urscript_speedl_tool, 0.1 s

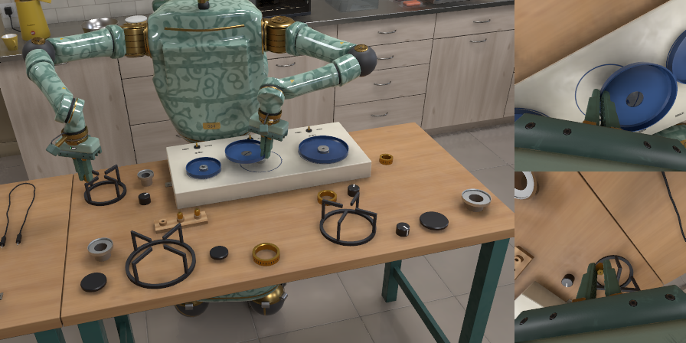R -522 815 1301, 0 100 1, -97 0 26, 13. L -6 842 1445, -12 99 5, -89 -13 43, 4. Base. Camera 947, -2 53 85, 100 4 0

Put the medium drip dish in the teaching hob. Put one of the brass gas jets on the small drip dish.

speedl(in_tool([0.000, 0.000, 0.000, 0.00, 0.00, 0.00]), a=5) # right
rq_move(255) # right
speedl(in_tool([-0.045, -0.106, 0.011, 0.00, -0.03, 0.00]), a=5) # left
rq_move(254) # left
set_base([0.000, 0.000, 0.00])
